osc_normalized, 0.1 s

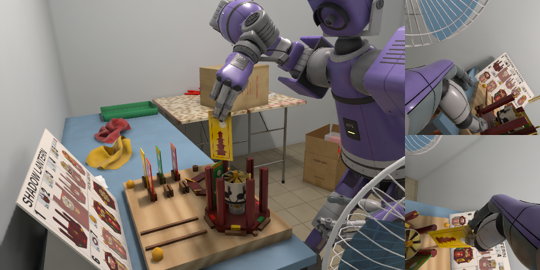R 504 47 312, 38 -25 -89, 63 78 5, 0, tips 16 40 124, 24 54 125, 7 52 125, -10 43 56. L 340 229 113, 57 -82 -7, -81 -57 11, 70, tips 15 -4 124, 21 -89 126, 4 -89 125, -12 -90 122. Base. Camera 777 644 486, -33 -89 -32, -93 37 -5

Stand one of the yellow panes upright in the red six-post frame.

[-0.022, 0.090, -0.011, 0.000, 0.006, 0.081, 1.00, 0.000, 0.000, 0.000, 0.000, 0.000, 0.000, 0.000, 0.000, 0.000, 0.000, 0.000, 0.000, 0.000, 0.000, 0.000, 0.000, 0.000, 0.000, -0.45, 0.000, 0.000, 0.000, 0.000, 0.000, 0.000, 0.000, 0.000, 0.000, 0.000, 0.000, 0.000, 0.000, 0.000, 0.000]
